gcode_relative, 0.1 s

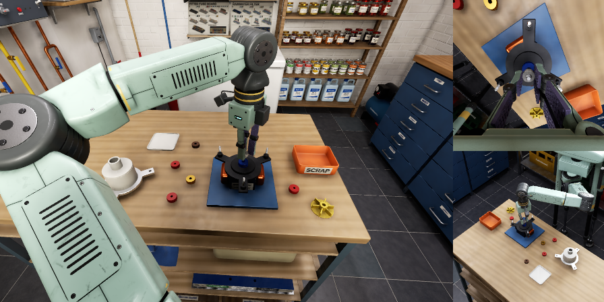R 631 -148 126, 0 0 -100, 71 -70 0, 19. Base. Camera 239 -17 474, 75 -16 -65, -21 -98 0

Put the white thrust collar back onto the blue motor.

G91 G1 X0.1 Y-0.3 Z-0.7 A0.0 B0.0 C0.0 S10.2
